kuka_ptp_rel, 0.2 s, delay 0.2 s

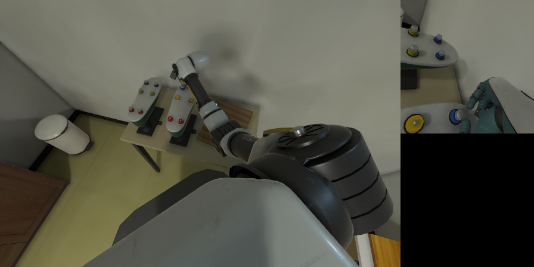R joints 29 10 78 13 -71 -5, 596 -300 189, 0 0 -100, 100 5 0, 8, tips 17 31 106, 18 64 108, 6 43 74, -10 40 66, -22 39 59. Torso joints 441. Base. Head -33 61. Camera 46 -41 785, 40 -26 -88, -54 -84 0

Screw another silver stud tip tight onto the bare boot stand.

PTP_REL {A1 0.45, A2 -0.85, A3 -0.66, A4 -0.90, A5 0.18, A6 0.05}
GRIP(8.4)
SET_thumb({thumb_x 0.9, thumb_y -0.7, thumb_z 1.5})
